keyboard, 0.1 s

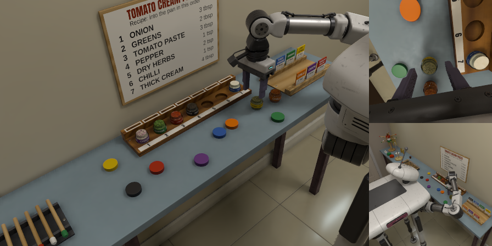R 182 584 861, 0 100 0, -61 0 79, 58. Base. Camera 1379, -5 63 77, 100 8 0

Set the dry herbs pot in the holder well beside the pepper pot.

> d2 f5
